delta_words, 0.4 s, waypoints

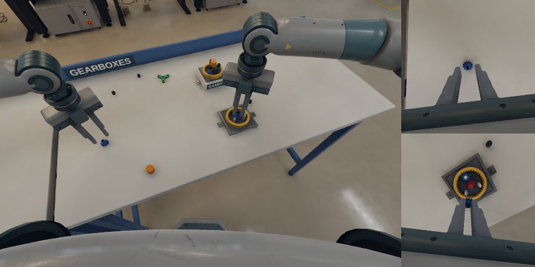R 130 476 392, 1 100 -1, 95 -1 -32, 13. L -341 514 318, 0 100 0, 73 0 68, 32. Base. Camera 566, 0 84 54, 100 0 0

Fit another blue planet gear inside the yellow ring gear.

R left 2 down 7 away 13 tipaway 1 cw 1 close 13 L right 0 B500500500
